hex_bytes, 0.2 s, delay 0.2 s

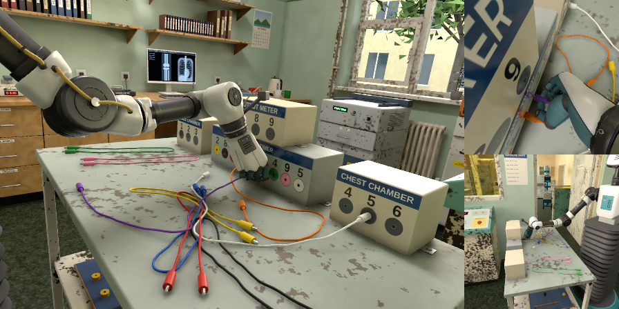R 80 276 795, 11 79 60, 57 44 -70, 1, tips 18 36 106, 18 58 108, 7 45 63, -10 43 56, -22 42 51. Base. Camera 1109, 2 27 96, 100 -8 0

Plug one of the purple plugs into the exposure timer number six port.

8317EA8087A07FD8A1FFF800800800800800800800800800800800800800800800800800800
